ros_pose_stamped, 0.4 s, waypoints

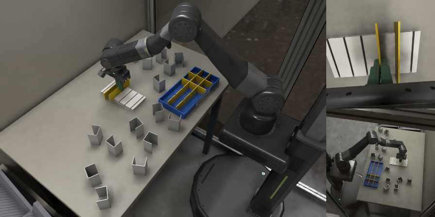R 682 190 52, 0 0 -100, 100 -1 0, 2. Base. Camera -22 839 960, 38 -54 -75, -82 -57 0
pose: {position: {x: 0.6817, y: 0.1901, z: 0.0522}, orientation: {x: 0.710, y: 0.705, z: -0.002, w: 0.001}}
gripper: {position: 0.0018}
base: {forward: 0.0000, left: 0.0000, turn_left: 0.000}

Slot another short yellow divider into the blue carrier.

pose: {position: {x: 0.6546, y: 0.1730, z: 0.1366}, orientation: {x: 0.764, y: 0.646, z: -0.002, w: 0.001}}
gripper: {position: 0.0000}
base: {forward: -0.0002, left: -0.0001, turn_left: 0.000}
